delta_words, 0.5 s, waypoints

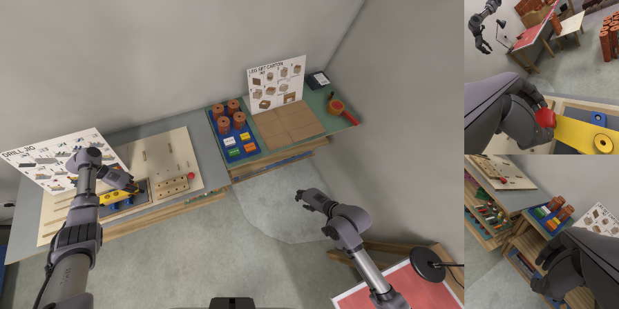R 320 740 90, 0 100 0, -57 0 82, 22, tips 15 29 124, 22 66 126, 5 65 125, -11 40 66, -27 38 60. L -509 773 167, 0 100 1, -92 0 40, 31, tips 14 -23 124, 22 -69 125, 5 -69 125, -12 -43 55, -28 -41 51. Base. Head 0 66. Camera 928, 0 91 41, 100 0 0

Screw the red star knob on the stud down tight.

R left 1 down 1 away 1 tipaway 0 close 1t500501500i500501500m500500500r500500500l500500499 L left 1 ccw 1 open 4t500502500i500498500m500498500r500500500l501501501 B500500500
